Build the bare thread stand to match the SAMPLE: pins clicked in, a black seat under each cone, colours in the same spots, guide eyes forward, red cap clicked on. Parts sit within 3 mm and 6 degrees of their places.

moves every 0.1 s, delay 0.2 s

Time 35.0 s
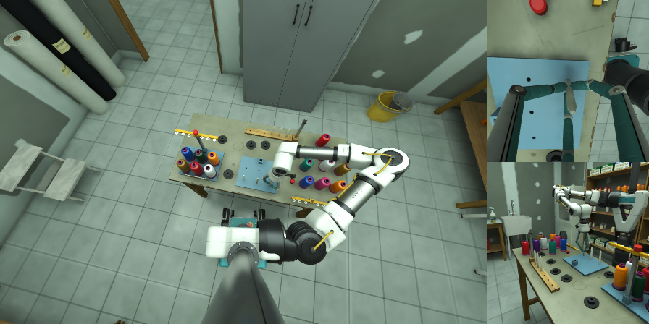C569 R541743313498600496436495423007t500493699i509506699m492506699e623638301

R499510500m521491491
R500510500
R500509500
hold
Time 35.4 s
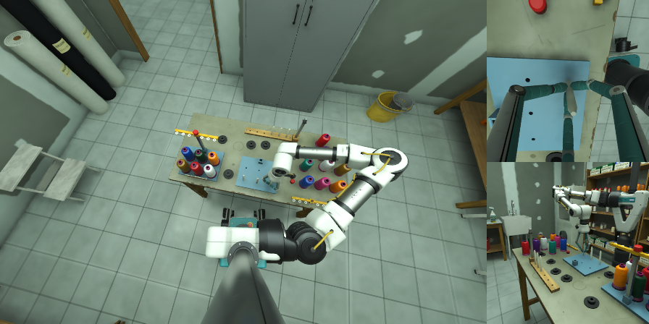C569 R541746313498600496436496423006t500493698i509506699m492505698e623639302

hold
R499500499
R499497499
R499496499
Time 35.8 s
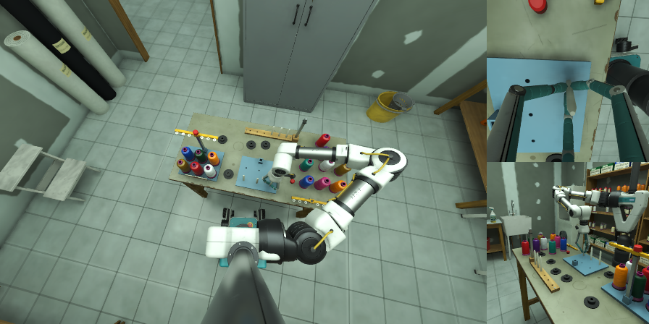C569 R541746313498600496436495423006t500493698i510506698m492505698e623639302

hold
hold
Ri478489490
hold
hold
